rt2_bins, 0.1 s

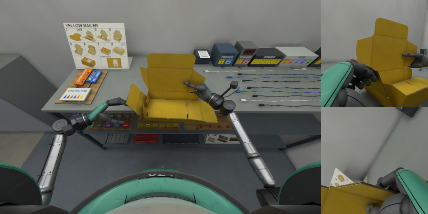R 528 -133 993, 26 96 14, 94 -22 -25, 0, tips 16 41 124, 22 53 121, 1 57 127, -14 62 123, -27 67 110. L 376 173 940, 8 -84 -53, -83 24 -51, 71, tips 15 -4 124, 21 -90 125, 4 -90 125, -13 -90 121, -27 -90 109. Base. Head 0 50. Camera 99 0 1361, 60 0 -80, 0 -100 0

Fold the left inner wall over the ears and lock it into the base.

0 128 128 128 128 128 128 255 128 128 128 128 128 128 128 128 128 128 128 128 128 128 128 128 119 132 126 123 127 68 128 128 128 128 128 128 128 128 128 128 128 128 128 128 128 128 128 128 128 128
